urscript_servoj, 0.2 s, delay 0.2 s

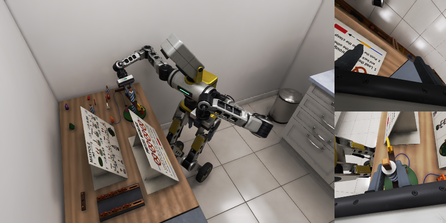R joints 90 112 -85 120 -40 78 -74, 275 -329 202, 15 75 -65, 98 -20 0, 24. L joints 133 65 -94 120 125 -110 61, 299 260 314, 0 0 -100, 0 100 0, 110. Torso joints 341. Base. Camera 891 604 1147, -50 -48 -72, -69 72 -1
servoj([1.5648, 1.9593, -1.4860, 2.0979, -0.7014, 1.3581, -1.2993]) # right
rq_move(199) # right
servoj([2.3268, 1.1384, -1.6399, 2.0965, 2.1790, -1.9270, 1.0615]) # left
rq_move(0) # left
set_torso([0.341])
set_base([0.000, 0.000, 0.0000])

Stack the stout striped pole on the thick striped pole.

servoj([1.5594, 1.9597, -1.4965, 2.0984, -0.7052, 1.3484, -1.3095]) # right
rq_move(222) # right
